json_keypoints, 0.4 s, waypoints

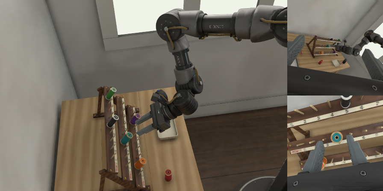R 379 -611 202, 59 -59 -54, -71 -71 0, 43. L 524 88 567, 7 -99 -7, -92 -9 37, 110. Camera 886 -126 1140, -51 -45 -73, -62 79 -6
{"right": {"points": [307.9, -539.6, 267.2, 401.3, -588.9, 202.3, 357.0, -633.1, 202.2]}, "left": {"points": [515.0, 207.6, 574.9, 463.9, 82.1, 590.7, 584.0, 94.4, 542.5]}}

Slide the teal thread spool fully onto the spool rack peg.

{"right": {"points": [295.6, -527.6, 288.0, 389.2, -577.4, 223.6, 344.8, -621.6, 223.7]}, "left": {"points": [515.6, 207.4, 574.7, 464.5, 81.8, 590.5, 584.6, 94.2, 542.2]}}
